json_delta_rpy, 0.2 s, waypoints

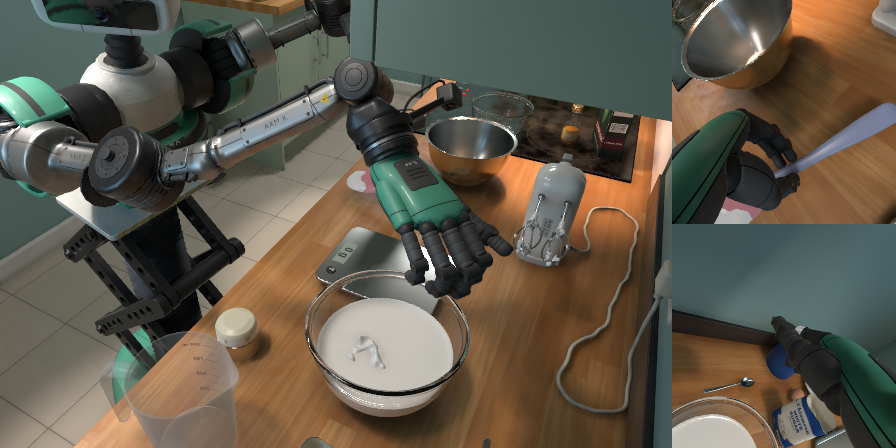R 747 -145 250, 19 -12 -97, 86 -46 22, 0, tips 65 96 80, 23 80 105, 5 84 111, -13 78 106, -32 68 91. L 501 251 53, 11 -24 -96, -18 -96 22, 11, tips 16 -34 124, 24 -59 125, 6 -59 125, -10 -43 56, -22 -42 51. Base. Camera 887 -544 632, -45 66 -61, 83 56 0

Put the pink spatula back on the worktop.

{"right": {"position": {"x": 0.3, "y": 0.2, "z": -0.3}, "thumb": {"thumb_x": -0.7, "thumb_y": 0.1, "thumb_z": -0.2}, "index": {"index_x": 0.0, "index_y": 0.1, "index_z": 0.0}, "middle": {"middle_x": 0.1, "middle_y": -0.8, "middle_z": -0.1}, "ring": {"ring_x": 0.2, "ring_y": -0.4, "ring_z": 0.0}, "little": {"little_x": 0.0, "little_y": 0.1, "little_z": 0.0}}, "left": {"position": {"x": -0.2, "y": 1.0, "z": -18.1}, "rotation": {"roll": 0.0, "pitch": 0.0, "yaw": 0.1}, "grip": 0.00, "thumb": {"thumb_x": 1.6, "thumb_y": -22.7, "thumb_z": -9.2}, "index": {"index_x": -2.1, "index_y": 11.1, "index_z": -4.4}, "middle": {"middle_x": -0.7, "middle_y": 9.8, "middle_z": -4.6}, "ring": {"ring_x": -0.3, "ring_y": 0.6, "ring_z": 0.3}, "little": {"little_x": 0.4, "little_y": 0.0, "little_z": 0.0}}, "base": {"forward": 0.0, "left": 0.1, "turn_left": 0.0}}
